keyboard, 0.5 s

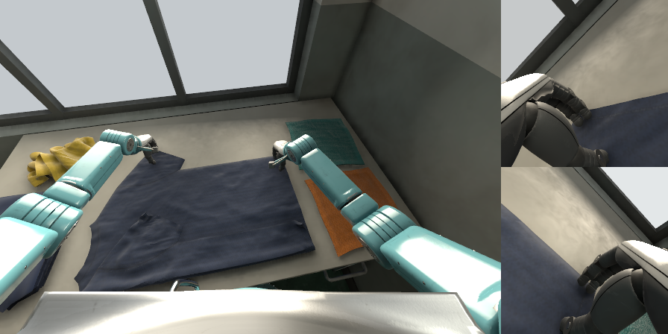R 112 617 457, 0 100 0, -19 0 98, 45, tips 15 17 124, 21 77 126, 4 77 125. L -391 615 486, 0 100 0, 19 0 -98, 45, tips 15 -17 124, 21 -77 125, 4 -77 125. Base. Head 0 55. Camera 1383, 0 82 57, 100 0 0

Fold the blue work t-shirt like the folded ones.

R> d1 f4 x1 thumb 1 0 1 index 0 -1 0 L> f4 index 1 0 0
